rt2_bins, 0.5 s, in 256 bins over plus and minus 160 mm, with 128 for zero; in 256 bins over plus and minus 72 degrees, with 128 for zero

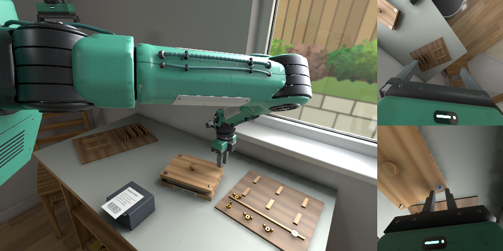R 473 -598 80, 0 0 -100, 75 -67 0, 26. L 607 19 540, 0 0 -100, 0 100 0, 110. Base. Camera -251 -444 614, 90 -1 -45, -1 -100 1

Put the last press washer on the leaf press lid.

0 60 82 138 128 128 128 194 127 128 128 128 128 128 0 128 128 128
